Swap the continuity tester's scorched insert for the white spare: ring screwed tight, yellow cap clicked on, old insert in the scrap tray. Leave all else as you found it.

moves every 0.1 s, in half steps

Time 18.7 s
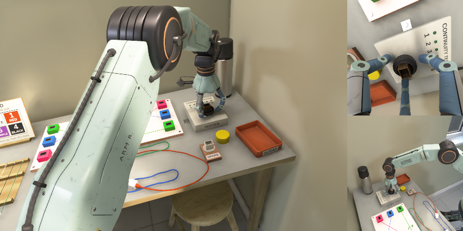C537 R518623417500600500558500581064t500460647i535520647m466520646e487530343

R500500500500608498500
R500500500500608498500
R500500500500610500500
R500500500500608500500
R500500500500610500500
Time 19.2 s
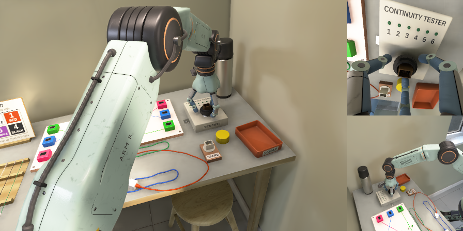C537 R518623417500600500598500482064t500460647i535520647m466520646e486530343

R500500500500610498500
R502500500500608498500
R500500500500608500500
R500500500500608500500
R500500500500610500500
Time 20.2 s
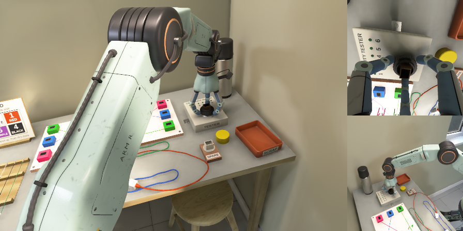C537 R518623417500600499483499401052t500466647i529517647m470517646e487530343

Rt500506500i495497500m504498500
Rt500500499i500499499m501500500
R500500500500492500500t500514495i484490493m515491494
R500500498500454500500t500526488i469482482m530483484
R500500500502414500500t500535482i459476472m540477473
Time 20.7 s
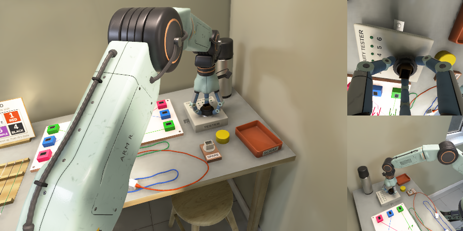C537 R518623417500600499499499400045t500469646i526516646m473515646e487530343

R500498500502396500500i461476473m539479474
R500498500500390500500
R500498500500390500500
R500498500500390502500
R500498498500390502500
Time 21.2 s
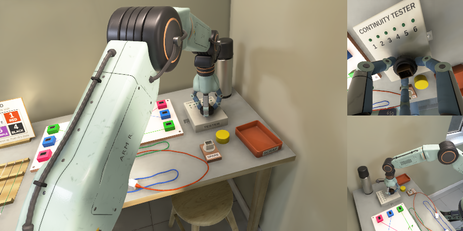C537 R518623417500600500584500446044t500470646i525516646m473515646e486530343

R500498500502390500500
R500498500502390500500
R500498500500390500500
R502498500500390500500
R502498500500390502500
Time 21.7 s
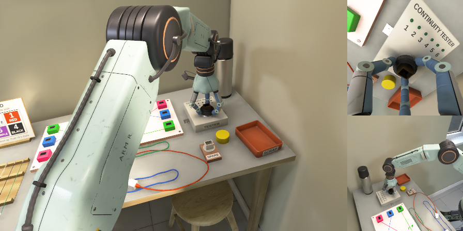C537 R518623417501600500593499537044t500470646i525516646m473515646e486530342

R500498500500392502500i463475473
R500498500500390500500
R500498500500390500500
R500498500500390500500
R500498500500390502500
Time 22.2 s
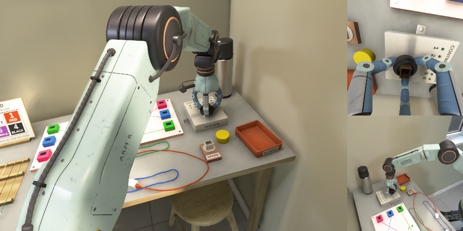C537 R518623417500600500516500599044t500470646i526516646m474515646e486530342

R500498500500392502500
R500498500500390500500
R500498500500390500500
R500498500500390500500
R500498500500390500500
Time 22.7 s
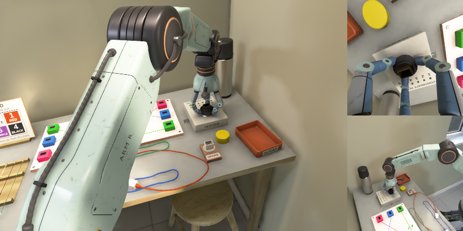C537 R518623417500600500423500564044t500470646i526516646m474515645e486530343

R500498500500390500500
R500498500500392500500
R500498500500390502500i463474473
R500498500500390502500
R500498500500390500500
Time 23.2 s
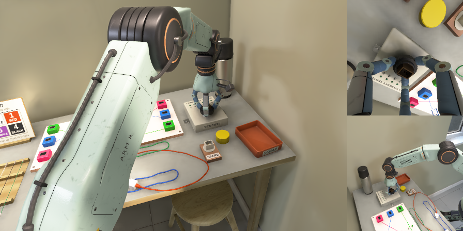C537 R518623417499600500410499456044t500470646i526515646m474515646e487530343

R500498500500396500500t500526488i470479482m530483483
R500498500500436500500t500509497i489492496m511494496
Rt500499500i500501500m499500500
Rt500497500i502502500m497501500
Rt500495500i504502500m496502500
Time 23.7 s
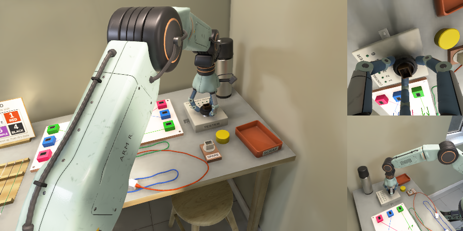C537 R518623417500600500442500419049t500468646i528517646m472516646e486530343

Rt500493500i506503500m494503500
hold
Rt500497500i503501500
R500500500500508500500t500498500i502501500m498502500
R500500500500546500500
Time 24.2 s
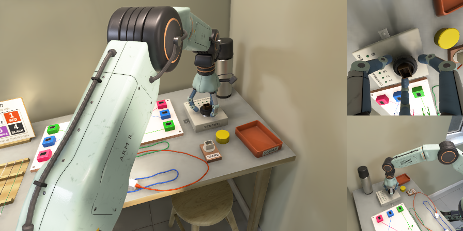C537 R518623417500600500440500420062t500461646i534519646m466519646e486530343

R500500500500586500500
R500500500500604500500
R500500500500610500500
R500500500500610500500
R500500500500608498500
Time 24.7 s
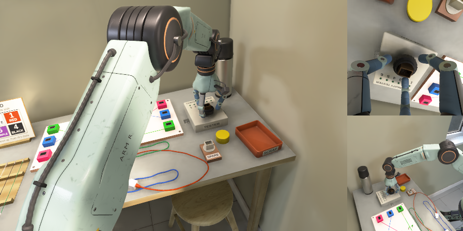C537 R518623417500600500400500502063t500460646i534520646m466520646e487530342

R500500500498608498500
R500500500498608500500
R500500500500610500500
R500500500500608500500
R500500500500610500500
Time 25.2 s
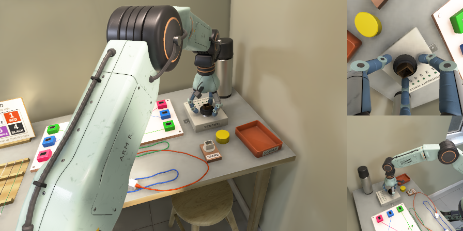C537 R518623417500600500450500586063t500460646i534520646m466520646e486530343

R500500500500610500500
R500500500500610500500
R500500500500608500500
R500500500500610500500
R500500500498610500500
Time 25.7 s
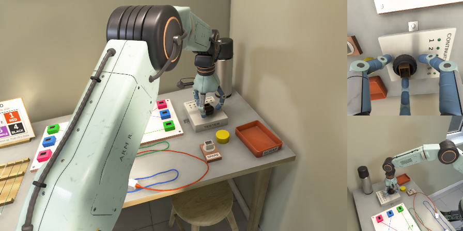C537 R518623417500600501549499587063t500460646i534520646m466520646e486530342

R500500498498610500500
R500500500500610498500
R500500500500608498500
R500500500500610500500
R500500500500610500500
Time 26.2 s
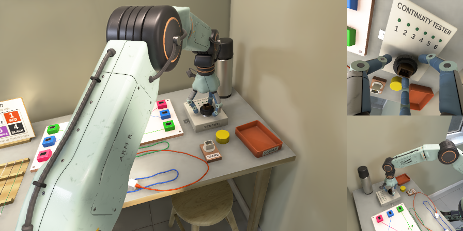C537 R518623417500600500600500502063t500460646i534520646m466520646e486530343

R500500500500608500500
R500500500500608500500
R500500500500610498500
R500500500500610498500
R500500500500608500500
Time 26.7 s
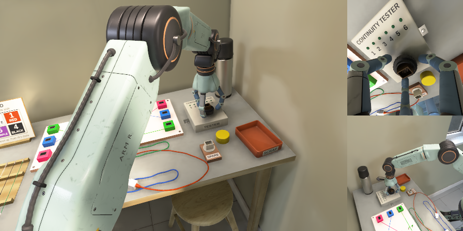C537 R518623417500600500553500415063t500460646i534520646m466520646e486530343

R500500500500610500500
R500500500498604500500t500504500i496498500m503498500
R500500500498566500500
R500500500500526500500t500504500i496498500
Rt500504500i496497500m503498500
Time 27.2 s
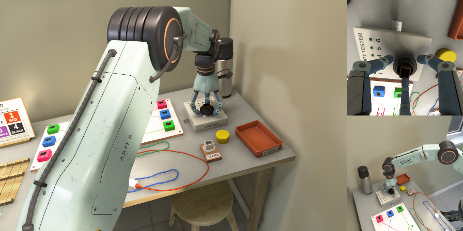C537 R518623417500600500484500401057t500464646i531518646m468519646e487530343

Rt500504500i496497500m503498500
Rt500504500i496497500
Rt500504500i496498500m503498500
R500500500500492500500t500499500i501500500m503498501
R500500500500454500500i501500500m503498501
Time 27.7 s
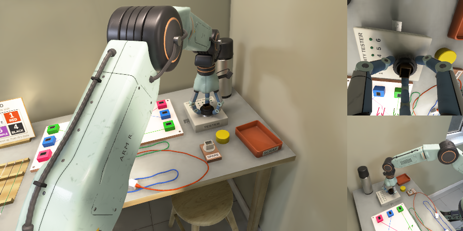C537 R518623417500600500486500401049t500467647i528517647m471516646e486530343

R500500500500414500500t500506498i492495497m506497498
R500500500500394500500t500520493i475486489m522488490
R500498500502392500500t500531486i463478477m535481478
R500498500502390502500t500534483i460476472m539479473
R500498500500390500500
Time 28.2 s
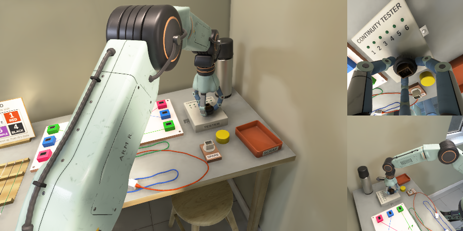C537 R518623417500600500564500423044t500470646i526517646m473514646e486530342

R500496500500390500500i462475473
R500496500500390500500t500532484m538480475
R500496500500392502500
R500496500500390502500
R500496500500390500500
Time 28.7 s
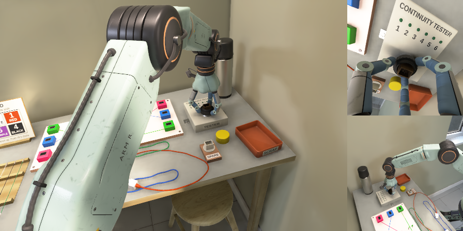C537 R518623417500600500597500526044t500470646i525517646m473514646e486530342

R500496500500390500500
R500496500500388500500
R500496500500390500500
R500496500500390502500
R500494500500392502500i463474473m539481475
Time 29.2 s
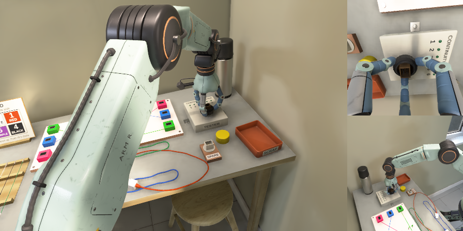C537 R518623417500600500536500593044t500470646i525517646m473514646e486530342

R500494500500392500500
R500494500500390500500
R500494500500388500500
R500494500500390500500
R500494500500392500500
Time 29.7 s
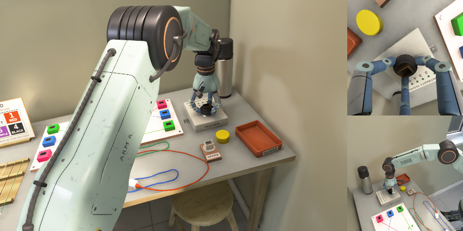C537 R518622417500600500430500571044t500470646i526516646m474515646e486530343

R500494500500390502500
R500494500500392502500
R500494498502390500500
R500494498502390500500i461474471m537480475
R500494498500390500500
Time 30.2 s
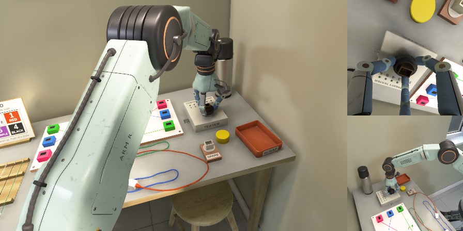C537 R518622417500600500403500475044t500470646i526516646m475515646e486530342

R500492498500392500500
R500492500500398500500
R500494500500436500500
R500494498500476500500
hold
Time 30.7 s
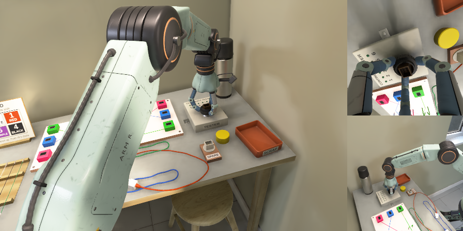C537 R518622417500600499441500419044t500470646i526516646m474515646e486530343

hold
R502496500
R502498500t500525489i469479481m529484484
Rt500509497i488492496m511494496
R500498498500506500500t500499500i501500500m499500500
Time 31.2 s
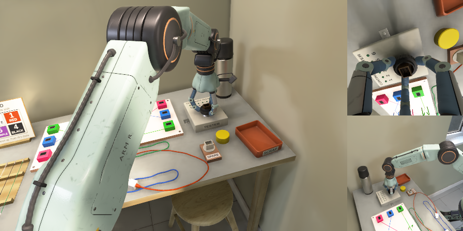C537 R518622417500600499442500419045t500470646i527516646m474515646e486530343

R500500498500542500500t500497500i503501500m498501500
R500500500500580500500t500495500i504502500m496502500
R502500500500598500500t500492500i507504500m493504500
R500500500500602500500m492504500
R500500500500600500500i504502500m495503501
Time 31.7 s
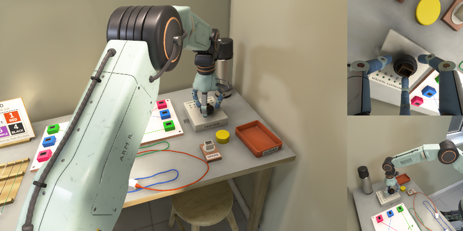C537 R518622417500600500401500484063t500460646i534520647m466520646e486530343

R500500500500600500500
R500502500500600500500t500500501
R500502500500598500500m501500500
R500500500498602500500
R500500498498602500500
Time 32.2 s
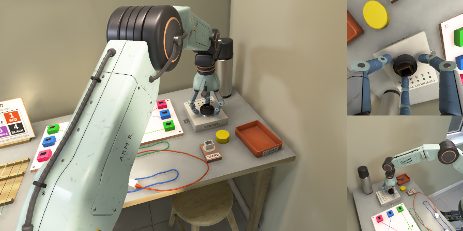C537 R518622417500600500424500565064t500460647i535520647m465521647e486530342

R500500500500600500500
R500500500500598500500
R500500500500598500500
R500500500500600500500
R500500500498600500500
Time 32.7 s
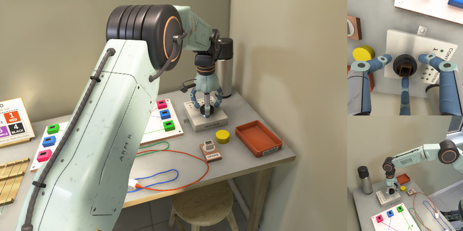C537 R518622417500600501517499599064t500460647i535520647m465521647e486529342

R500500500498600500500
R500500500500602498500
R500500500500602498500
R500500500500600500500
R500500500500600500500
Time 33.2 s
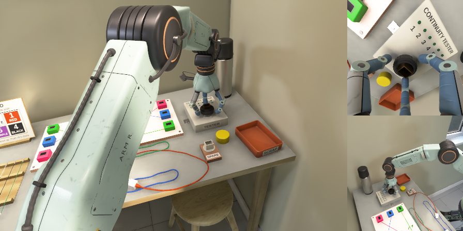C537 R518622417500600500586500552064t500460647i535520647m465521647e486530343

R500500500500600500500
R500500500500594500500t500506500i496497500m504497500
R500500500500562500500
R500500500500526500500t500506500i495497500m505497500
Rt500506500i495498500m505497500
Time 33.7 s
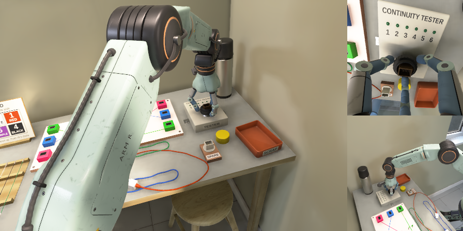C537 R518622417500600500599500487053t500466647i530517647m469518647e486530342

Rt500506500i495498500m505497500
R500500500500500500500t500501500i495498500m505497500
Rt500502500i499499500m501499500
R500500500500494500500t500515494i484490493m517490493
R500500500500462500500t500528488i469482483m531482483
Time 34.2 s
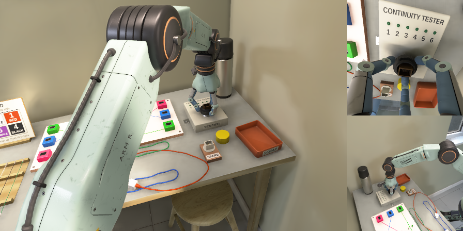C537 R518622417500600500600500493046t500469647i527516646m473516647e486530342

R500498500500426500500t500536481i460477472m541477472
R500496500500410500500
R502496500500408500500t500534482i462477473m539476472
R502496500502410500500
R502494500502408500500
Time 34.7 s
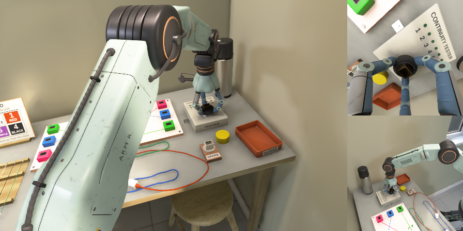C537 R518622417500600500572500569044t500470646i526515646m474516646e486529342

R502494500500408500500
R500494500500408500500
R500494500500408502500
R502494500500408502500
R502492502500408500500
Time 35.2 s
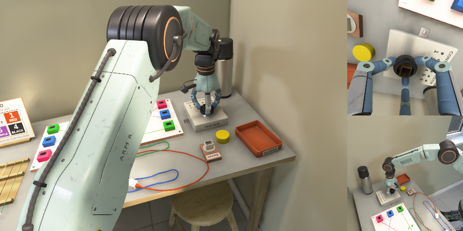C537 R518622417500600500493500600044t500470646i526515646m474516646e486530342

R500492502502414500500
R500492500502446500500
hold
hold
hold
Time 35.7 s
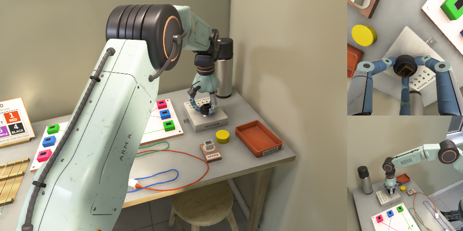C537 R518622417500600500462500592044t500470646i526515646m474516646e486529342

R500492502500462500500
R500492502500422500500
R500496500500408502500i461479473m537475473
R500502500500408502500
R500502498500410500500
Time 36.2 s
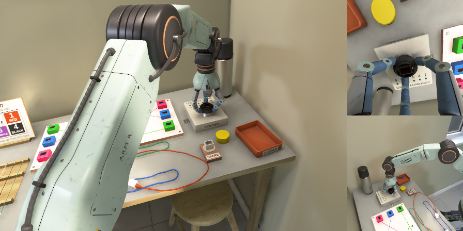C537 R518621417500600500410500544044t500471646i526516646m473516646e486529342

R500502498500408500500
R500502500500406500500
R500500500500408500500
R500500500500410500500
R500500500500408500500
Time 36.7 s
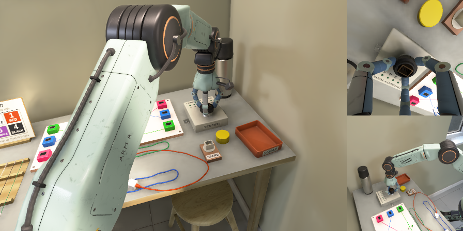C537 R518621417500600500409500459044t500471646i525516646m473516646e486529342

R500500500500408500500
R500500500500416502500
R500500500500448502500t500533483i463477474
R500500500500480500500
hold
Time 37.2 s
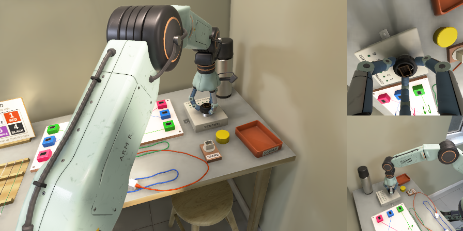C537 R518621417500600500439499421044t500471646i526515646m473516646e486530342

hold
R500488500
R500476500
R500466500
R498462498
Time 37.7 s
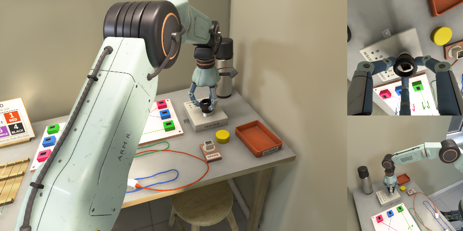C537 R518616417500600500439500421044t500471646i526515646m473516646e486528342

R492468487500502500500
R484474474
R474488455500504500500
R461500437500506500500
R454514423
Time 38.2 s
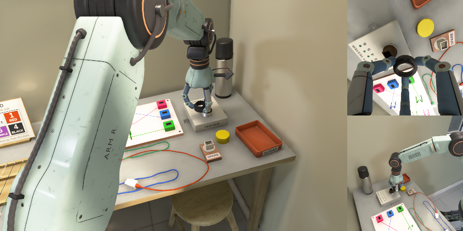C537 R512612408500600500437500423044t500471646i526515646m473516646e482516333

R449526418498504500500
R451542422498504500500
R456554429500504500500
R469564448500506500500
R481566466
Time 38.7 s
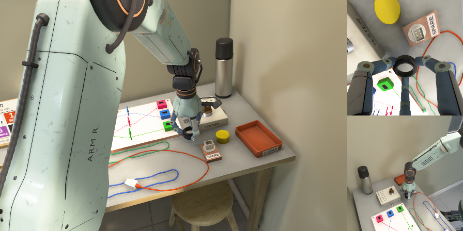C537 R501624388501600501434501425044t500471646i526515646m473516646e477507325

R490560483498502502500
R497544494498502502500
R500530500500502500500
R500518502
hold
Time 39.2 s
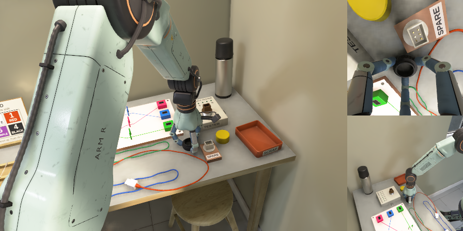C537 R499635386500600500432500426044t500471646i526515646m473516646e479511329

hold
R500502500
hold
Rt500526489i470482483m530479482
Rt500509497i489493496m511492496
Rt500499500i501500500m499500500
Rt500497500i503501500m498501500
Rt500496500i504502500m496502500
Rt500491500i508504500m493504500
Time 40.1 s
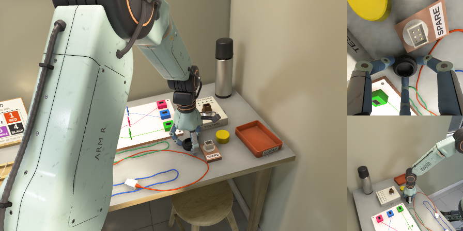C537 R499635386500600500432500426051t500467646i529517646m471517646e479511329

Rt500490500i508505500m492505500
Rt500490500i508505500m492505500
Ri506503500m494504500
Rt500500501m495503501
Rt500506500i494496500m506496500
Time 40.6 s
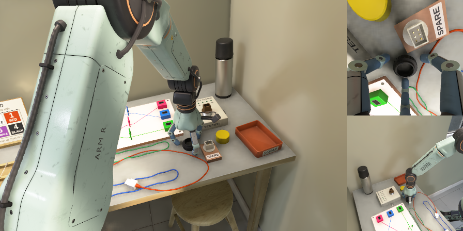C537 R499635386500600500432500426071t500457647i538522646m463522646e479511329

Rt500515497i482490496m518489496
Rt500522494i472484491m528483490
Ri479488492m522487492
Rt500492502i510506503m490506503
Rt500490502i512508503m488507503
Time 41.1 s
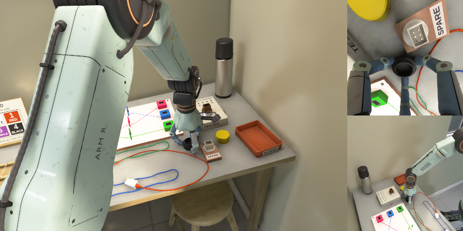C537 R499635386500600500432500426051t500465645i528516645m472516645e479511329

Rt500489503i513508503m487508503
Rt500494501m490507501
R500500500t500501500i506503501m493505501
R500484500
R500462500500502500500i502501500m498501500
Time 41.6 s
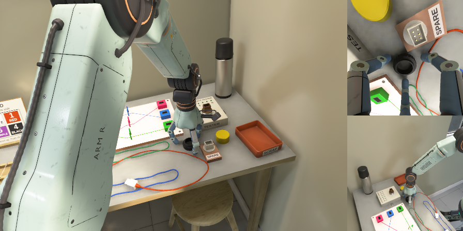C537 R499633386500600500432500426073t500459647i539523647m459524648e479510328

R503442504500508500500i497499499m504498499
R508432513500518500500i496498499m505497499
R518432532500526500500
R531440548498528500500i498498500m503498500
R541454565498530500500
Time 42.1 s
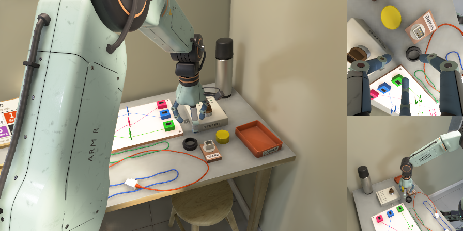C537 R504615394500600500419500442066t500459647i536521647m464521647e478507325

R546468575500532500500
R546480577500530500500
R544490573500530500500
R539500567502530500500
R531508554502530498500
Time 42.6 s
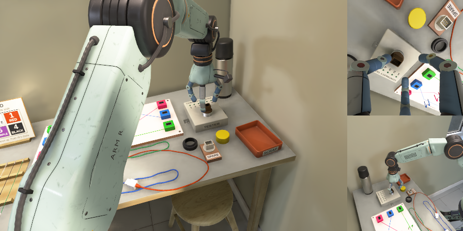C537 R516612414499600500405499468065t500459647i535520647m465520647e484521337

R521522534502522498500
R510532515502514500500t500506500i495497500m505497500
R505534505t500512500i489494500m510494500
R500532502500502500500t500513500m510494500
R500520500t500513500i489494500m511494500
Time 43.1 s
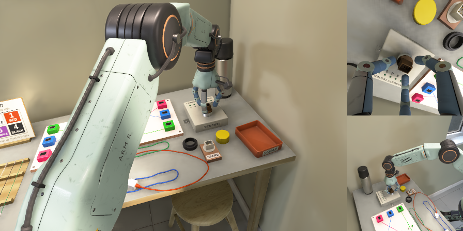C537 R518620417500600500403499477044t500471647i526515647m474515647e486529342

Rt500513500i489494500m511494500
Rt500512500i489494500m511494500
Rt500506500i495497500m505497500
Rt500501500i495497500m505497500
Rt500506498i495497498m505497498
Rt500514494i485491492m515491492
Rt500522488i476487484m524486484
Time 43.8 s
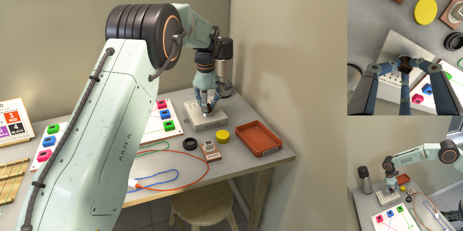C537 R518620417500600500403500477020t500482647i516509647m484509647e486529342

Rt500523487i474485482m527485482
Rm526485482
Ri475486483
Rm525486483
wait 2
R498492500
R498484500
R498476498
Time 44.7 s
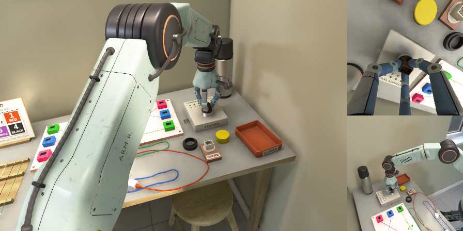C537 R518619417500600500403500477017t500484646i515508646m485509646e486529342

R500474498
R507472493500504500500
R518472485500508500500
R535478473500512500500
R547486461500514500500
